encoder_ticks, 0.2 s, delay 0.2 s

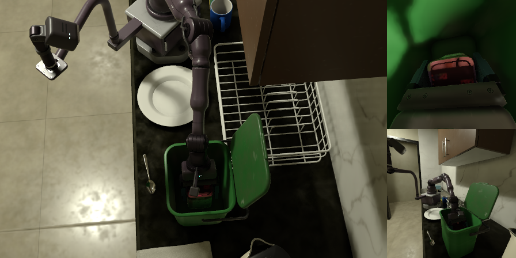R joints 25 70 -28 58 39 29 167, 493 -407 99, 35 -36 -87, -71 -70 0, 83. Camera 763 -743 1438, -28 32 -90, 76 65 -1
2338,2848,1730,2702,2493,2378,3943,83

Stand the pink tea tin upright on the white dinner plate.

2336,2841,1729,2707,2493,2382,3943,71
